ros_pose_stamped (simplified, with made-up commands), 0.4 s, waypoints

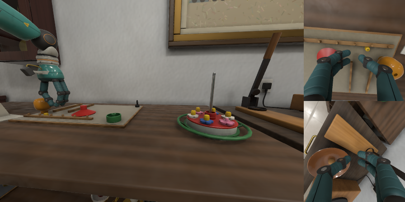R 694 -243 160, 25 31 -92, 37 85 39, 15, tips 0 -17 145, 12 16 147, -12 16 147. L 315 599 68, 0 -1 -100, -43 90 -1, 18, tips 0 18 146, 12 -17 147, -12 -17 147. Base. Head 31 10. Camera 172 48 145, 84 51 -17, 52 -85 0
right_pose: {position: {x: 0.6937, y: -0.2431, z: 0.1599}, orientation: {x: 0.209, y: 0.956, z: 0.182, w: 0.093}}
right_gripper: {position: 0.0154}
right_thumb: {thumb_x: 0.0000, thumb_y: -0.0169, thumb_z: 0.1455}
right_index: {index_x: 0.0115, index_y: 0.0156, index_z: 0.1471}
right_middle: {middle_x: -0.0115, middle_y: 0.0157, middle_z: 0.1469}
left_pose: {position: {x: 0.3154, y: 0.5994, z: 0.0678}, orientation: {x: -0.222, y: 0.975, z: -0.003, w: 0.001}}
left_gripper: {position: 0.0184}
left_thumb: {thumb_x: 0.0000, thumb_y: 0.0183, thumb_z: 0.1458}
left_index: {index_x: 0.0115, index_y: -0.0171, index_z: 0.1465}
left_middle: {middle_x: -0.0115, middle_y: -0.0172, middle_z: 0.1469}
base: {forward: 0.0000, left: 0.0000, turn_left: 0.000}
head: {pan: 0.546, tilt: 0.172}

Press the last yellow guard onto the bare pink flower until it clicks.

right_pose: {position: {x: 0.6939, y: -0.2431, z: 0.1596}, orientation: {x: 0.209, y: 0.956, z: 0.182, w: 0.093}}
right_gripper: {position: 0.0153}
right_thumb: {thumb_x: 0.0000, thumb_y: -0.0167, thumb_z: 0.1455}
right_index: {index_x: 0.0115, index_y: 0.0157, index_z: 0.1471}
right_middle: {middle_x: -0.0115, middle_y: 0.0158, middle_z: 0.1469}
left_pose: {position: {x: 0.2948, y: 0.6367, z: 0.0634}, orientation: {x: -0.341, y: 0.940, z: 0.002, w: 0.001}}
left_gripper: {position: 0.0185}
left_thumb: {thumb_x: 0.0000, thumb_y: 0.0179, thumb_z: 0.1457}
left_index: {index_x: 0.0115, index_y: -0.0173, index_z: 0.1465}
left_middle: {middle_x: -0.0115, middle_y: -0.0171, middle_z: 0.1469}
base: {forward: 0.0002, left: 0.0000, turn_left: 0.000}
head: {pan: 0.544, tilt: 0.172}
